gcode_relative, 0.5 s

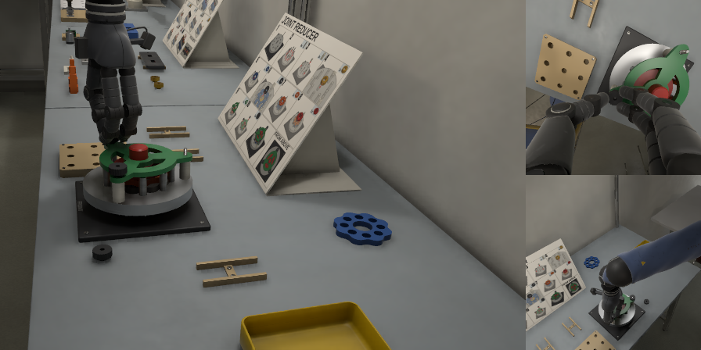R 469 -405 118, 0 0 -100, 7 -100 0, 14, tips 0 -19 177, 15 19 178, -15 16 178. Base. Camera 141 -1259 450, 56 72 -41, 81 -58 8

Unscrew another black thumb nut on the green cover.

G91 G1 X-2.0 Y0.1 Z0.5 A0.4 B0.1 C41.2 S0.0
M100 (thumb) 0.0 -11.9 5.3
M100 (index) 0.0 8.3 3.6
M100 (middle) 0.0 8.4 3.2
